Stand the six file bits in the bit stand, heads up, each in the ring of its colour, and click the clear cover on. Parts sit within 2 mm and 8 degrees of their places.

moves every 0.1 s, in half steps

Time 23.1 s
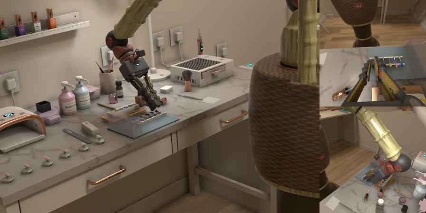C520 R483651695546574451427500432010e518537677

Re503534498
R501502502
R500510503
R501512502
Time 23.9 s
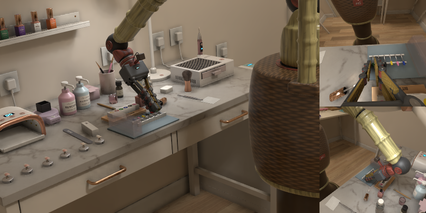C520 R483655696546574451427500432010e518540678

Re500532497
R502498499500498500500
hold
R503496498
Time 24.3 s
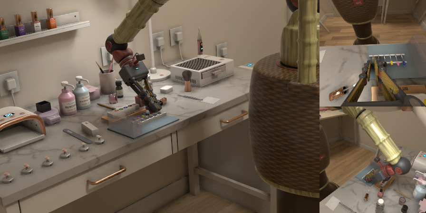C520 R483655696546574451427500431010e518542677

R503496498500500500503
R503496498500500500497
hold
hold
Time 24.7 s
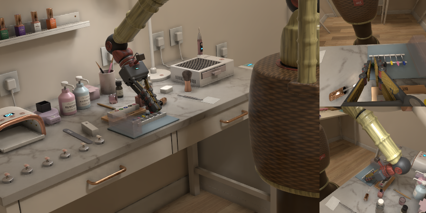C520 R483655696546574451427500431010e518541677

hold
hold
R503496500
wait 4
R504494499
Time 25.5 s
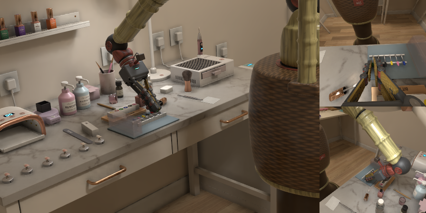C520 R483655696546574451427500431006e518542677

hold
hold
hold
R503486498e501510502
R503474498501500502500e505496496
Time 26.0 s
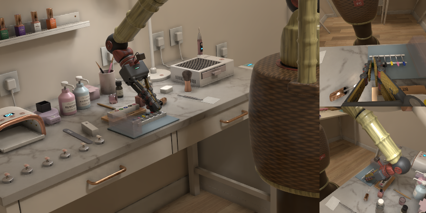C520 R483654696546574451427500431006e519541677

R503470498511500511500
R503472498523500520500
R502472496529500528500
R498472494530500530500
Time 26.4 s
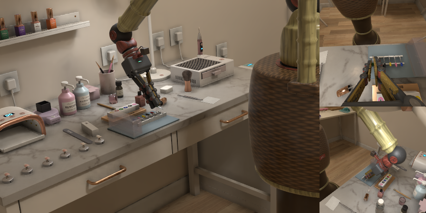C520 R483649695537584461427500432006e524526672

R492470496530500530500
R486472495531500527500
R480470497531500527500
R476470498531500527500
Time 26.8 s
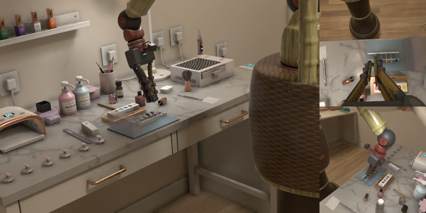C520 R481644695519596481427501432006e532509662

R472470499530500530500
R467472500530500530500
R464476500529500531500
R460478501524500532500
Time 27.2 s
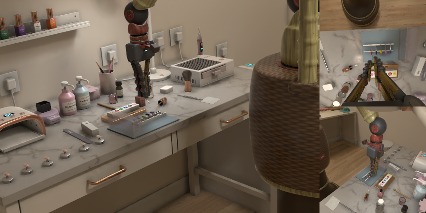C520 R474639694499600501427500432006e540499652

R458482502523500533500
R460486503523498536500
R462492504521496537500
R465496504519496538500
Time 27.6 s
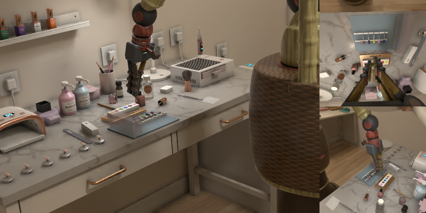C520 R465637695475596516429493430006e545495646

R468500507520496535500
R472504506523494536500
R478510507523494536500e504526495
R482514503523494533500e493530501
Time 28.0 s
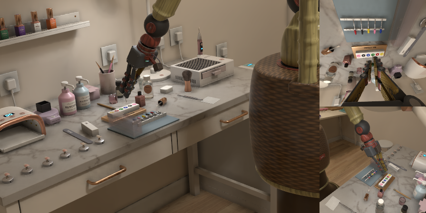C520 R459638696452583528434487426006e548498644

R487514503525500526500e482530496
R490512503528506516500
R495512504531514507500
R495510504529520498500
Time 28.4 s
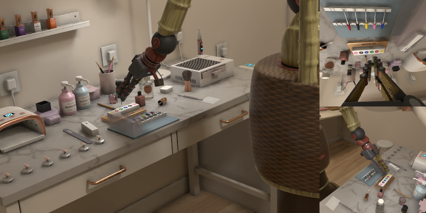C520 R456640696443570543433492426006e543503642

R500510503521520494500
R501504502
hold
hold
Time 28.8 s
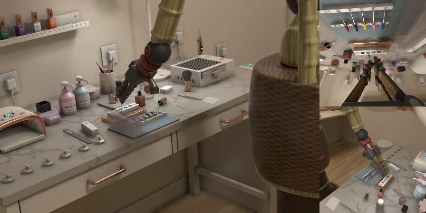C520 R455642697450567555427500432007e537504640

hold
R499502498
R496506495
R498508497
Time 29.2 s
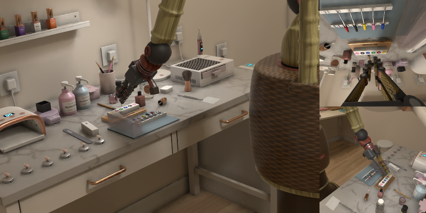C520 R455643696450567554427500432006e536505640

R502506499
R504506502
R504508502
R503510500
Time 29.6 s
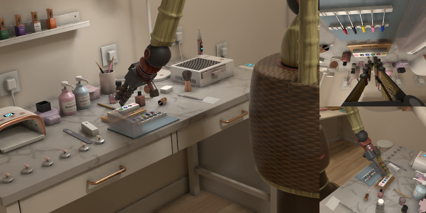C520 R455645696449567554427500432006e535506640

R503512500
R503512500
R503512500
hold
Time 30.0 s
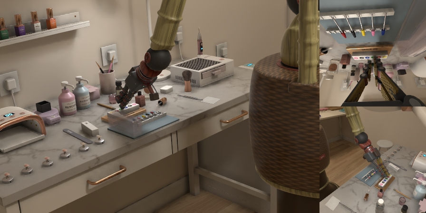C520 R455648696450567554427500432007e534509641

hold
hold
hold
R503498500500500500504
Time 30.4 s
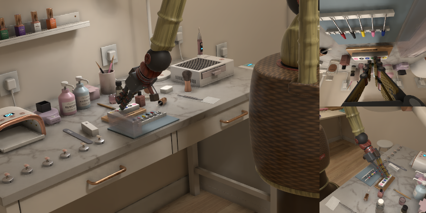C520 R455648696449567554427500432007e534509641

hold
hold
R503496500
hold
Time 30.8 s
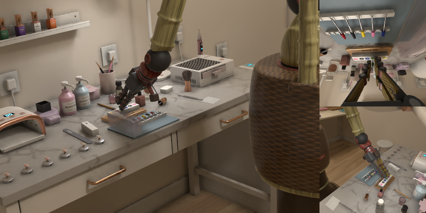C520 R455649696450567554427500432011e534509641

hold
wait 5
R504492499
R509482493
R514474489496498498500
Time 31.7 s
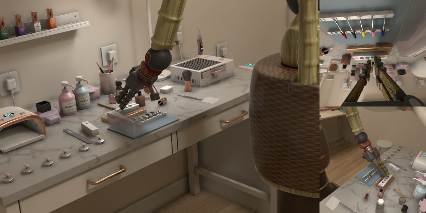C520 R456647695450567554427500432011e535508640

R511474491484492495500
R506478498471486492500
R504482502463484491500
R510482503463488488500
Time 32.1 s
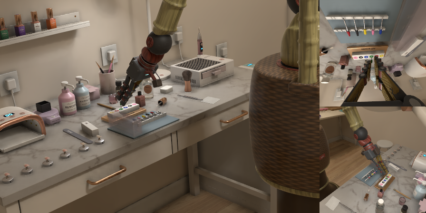C520 R457643694450579536433490427011e542502643

R514480499467494480500
R516478498472500474500
R516480495476502468500
R524486494477504464500
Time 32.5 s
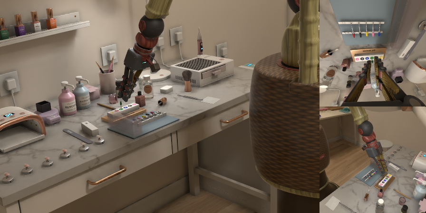C520 R458640694461589522432488428011e536492650

R535484493474506460500
R550486489472506454500
R561492491472506448500
R558496496476504453500
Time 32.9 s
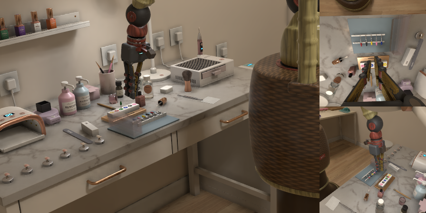C520 R466638693488599507428496431011e526483657

R542502495478502462500
R536506495477500467500
R536512495476500468500
R536514497474500470500
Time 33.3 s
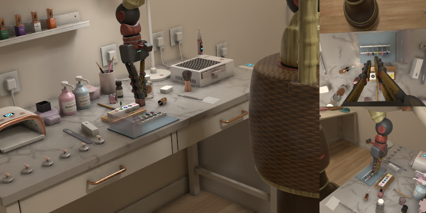C520 R473640692510599492427502432011e522489662

R532518498472500471500
R527518499471500472500
R523520500469500476500
R520522500469502476500
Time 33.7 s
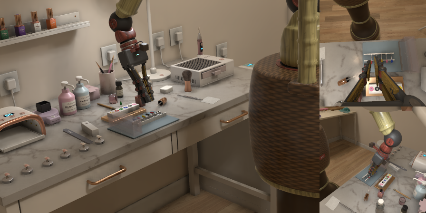C520 R478645692528592472428501431011e517501670

R516522501469502476500
R512524503470502475500
R507528502470500475500
R504526502476500478500
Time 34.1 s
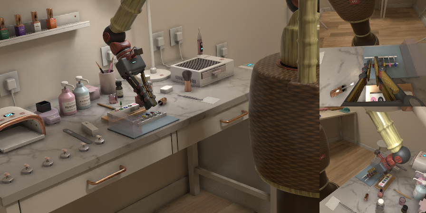C520 R479649692541580456427500432011e512521677

R503516500486500488500
Re506556501
R504496499500500500500
hold
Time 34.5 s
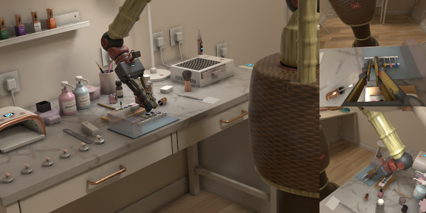C520 R480651692546574451427500432011e511529679

hold
hold
hold
R502506496
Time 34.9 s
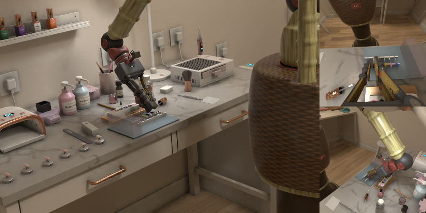C520 R479652692546574451427500432011e511530679

R502514496
R502516496
R502508499
hold
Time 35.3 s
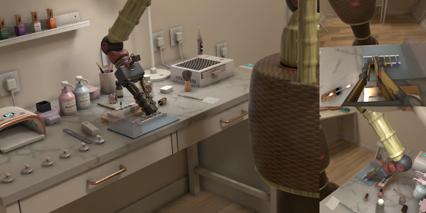C520 R479654692546574451427500432011e510532679

R503498500
hold
hold
R503498500500502500497
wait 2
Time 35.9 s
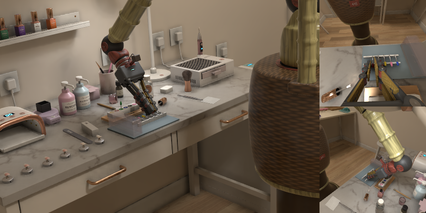C520 R479655692546574451426500432011e511532680

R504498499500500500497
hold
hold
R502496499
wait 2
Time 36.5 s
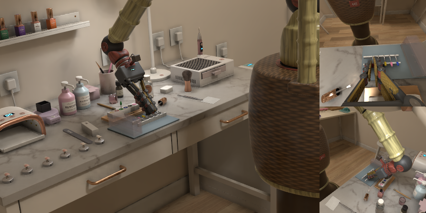C520 R479655692546574451426501432007e510532680

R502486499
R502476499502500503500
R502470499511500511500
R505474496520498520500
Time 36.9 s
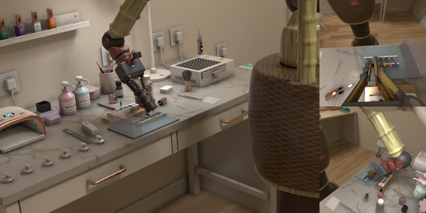C520 R479651692542578454426500432007e511527679

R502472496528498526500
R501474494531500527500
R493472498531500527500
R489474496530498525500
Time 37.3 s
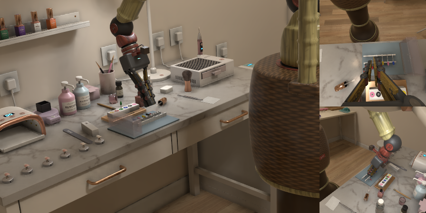C520 R478647691527592472427501432005e516506672

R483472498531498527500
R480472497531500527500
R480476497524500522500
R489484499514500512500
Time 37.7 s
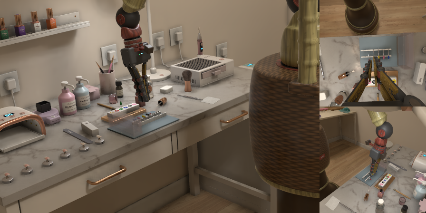C520 R474642690511599490427502432005e521492663

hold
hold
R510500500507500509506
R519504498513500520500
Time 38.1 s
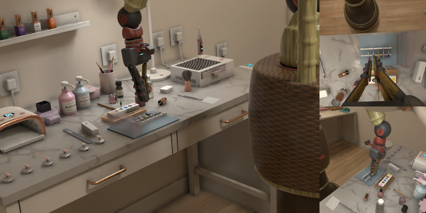C520 R475643691507600494427501432005e522490662

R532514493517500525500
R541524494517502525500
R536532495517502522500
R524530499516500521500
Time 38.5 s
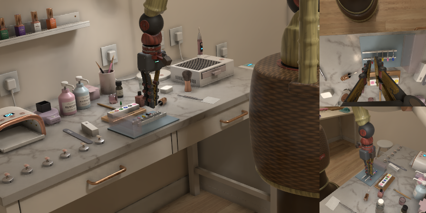C520 R481648689491599506427497432011e527485660

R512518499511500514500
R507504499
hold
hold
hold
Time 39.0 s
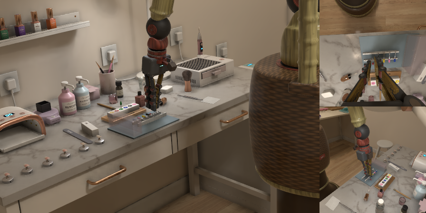C520 R482650689486599509427496432011e527486660

R503506500
R503514500
R503518500
R501512502
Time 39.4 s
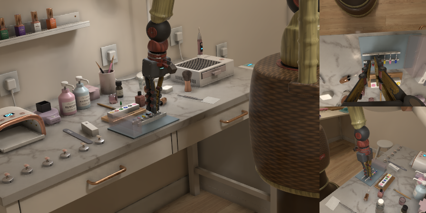C520 R482652689486599509427496432011e526488661

R503506500
R504502499
hold
hold
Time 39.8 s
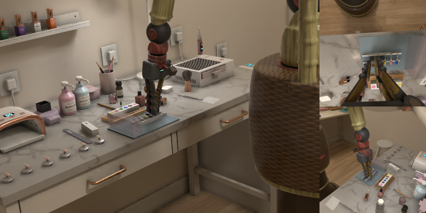C520 R482654689486599509427496432011e525489661

hold
R503498500498500501489
hold
hold
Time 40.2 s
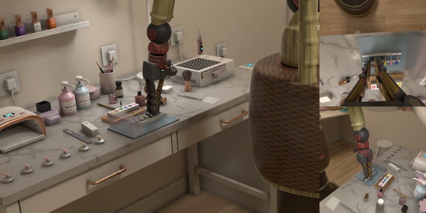C520 R482654689486599508427495432011e525489662

hold
hold
hold
hold
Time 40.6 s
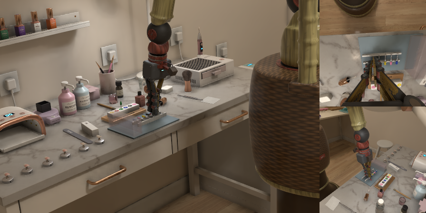C520 R482654689486599508427495432002e525489662

hold
hold
hold
R501488502
R503480500
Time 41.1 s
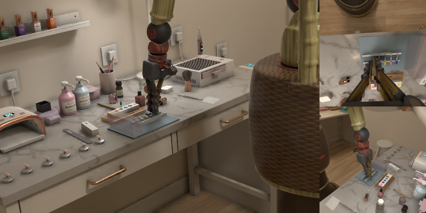C520 R482653689486599509427495432001e526489662

R503474500502500503500
R503476498505500506500
R508480494509502515500
R515486491516502523500
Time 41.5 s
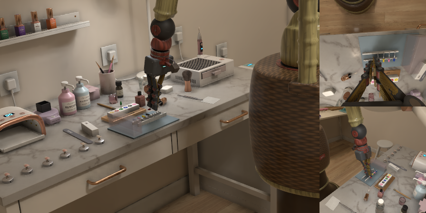C520 R483649688479597513426494432001e528485660

R524496482519502531500
R527506476519502534500
R526516478520504532500
R517520487519504528500
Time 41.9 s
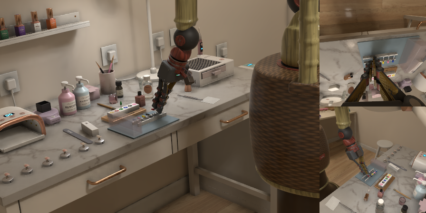C520 R487651684459587526427487433001e529486658

R509514493512502519500
hold
R503496500
R503496500500500500500
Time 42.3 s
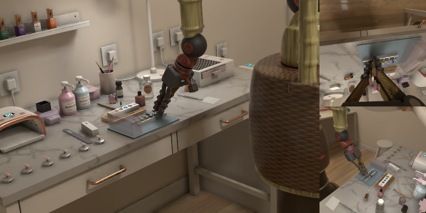C520 R488653684455584529428485433001e527491659

R503496500
hold
R503498500
R503502500
R503504500
R502506499
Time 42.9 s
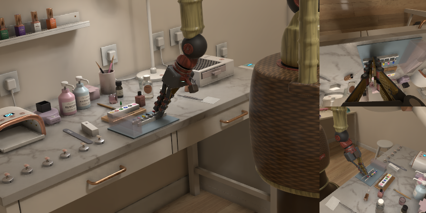C520 R488653684455584530428485433001e527491659

R502506499
R503506500
hold
hold
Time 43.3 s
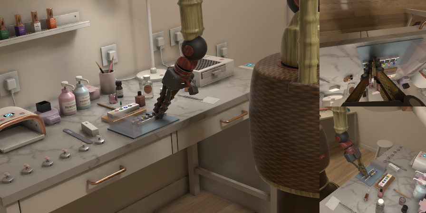C520 R488655684454584530428485432001e526493659

R503500500500500500510
R503500500500500500504
hold
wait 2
R501500502
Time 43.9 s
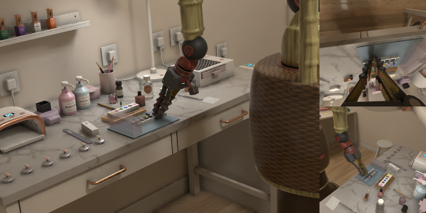C520 R488655684454584530428485432009e526493659

hold
hold
R498484501494500492500
R496470501488498481500
